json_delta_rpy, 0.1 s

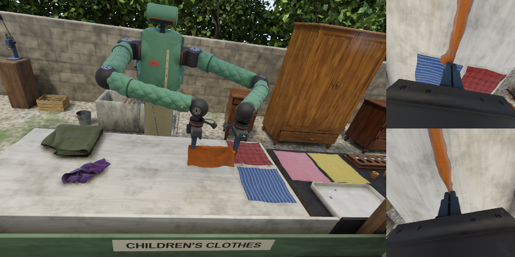R 842 215 1011, 0 0 -100, 100 0 0, 2. L 840 437 1011, 0 0 -100, -100 0 0, 2. Base. Camera 1654 68 1565, -86 14 -48, 9 99 12

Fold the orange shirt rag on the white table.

{"right": {"position": {"x": -0.3, "y": -0.2, "z": 0.3}, "grip": 0.00}, "left": {"position": {"x": -0.3, "y": -0.2, "z": 0.3}, "grip": 0.00}, "base": {"forward": 0.5, "left": 0.9, "turn_left": 0.0}}
